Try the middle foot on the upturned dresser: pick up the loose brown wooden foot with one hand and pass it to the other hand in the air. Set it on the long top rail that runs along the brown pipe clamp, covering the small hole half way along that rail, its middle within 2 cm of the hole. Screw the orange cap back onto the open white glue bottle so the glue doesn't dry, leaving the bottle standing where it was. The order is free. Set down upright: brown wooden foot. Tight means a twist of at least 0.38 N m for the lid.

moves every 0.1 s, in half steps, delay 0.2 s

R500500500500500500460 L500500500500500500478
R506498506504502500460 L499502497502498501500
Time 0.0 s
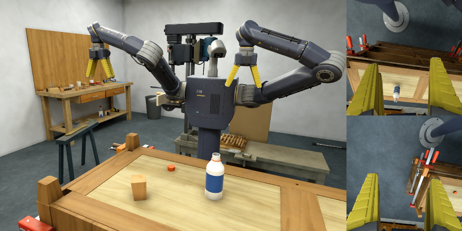C516 R398536550500600500594500465110e470504511 L579539501500600500599500483110e651513469

R515494514512506500460 L498506492503492499500
R530486527524514503500 L494512483508486498500
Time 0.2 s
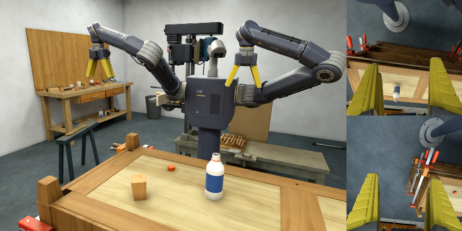C516 R399536551500600501594501465110e471504511 L579539501500600500599500484110e652513468

R544480543537520504460 L489516475511480497500
R561474555548526501469 L487522464514472499500
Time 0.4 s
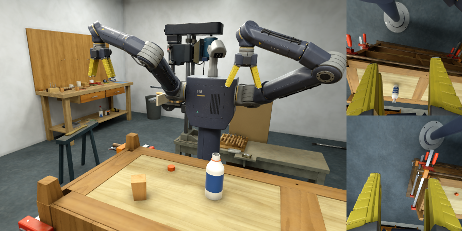C516 R402534553499600509592504461091e472506509 L578540500500600503599500488110e651515468

R573470562556532501500 L486528457518466501500
R579468566560536501500 L482532452520462502500
